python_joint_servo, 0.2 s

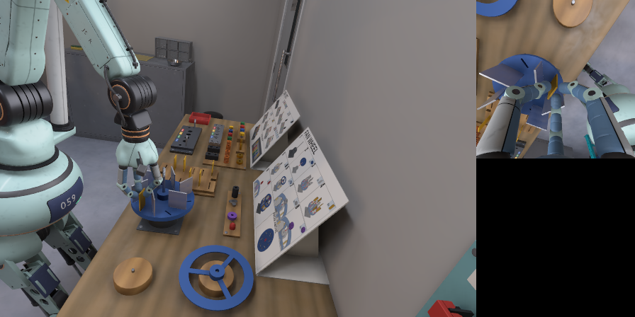R joints 13 8 128 3 36 163, 348 -82 143, 2 0 -100, -100 -2 -2, 14, tips 0 -17 146, 11 8 146, -12 8 146. Torso joints 295. Base. Camera 607 -606 569, -4 88 -47, 98 12 14
arm.servo_j([0.230, 0.141, 2.238, 0.049, 0.630, 2.849])
arm.gripper.move(0.014)
arm.move_thumb(0.000, -0.017, 0.146)
arm.move_index(0.011, 0.008, 0.146)
arm.move_middle(-0.012, 0.008, 0.146)
torso.move(0.295)
base.move(0.000, 0.000, 0.000)

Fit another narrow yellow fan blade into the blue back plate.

arm.servo_j([0.227, 0.087, 2.214, 0.045, 0.708, 2.815])
arm.gripper.move(0.018)
arm.move_thumb(0.000, -0.019, 0.146)
arm.move_index(0.014, 0.009, 0.147)
arm.move_middle(-0.015, 0.009, 0.146)
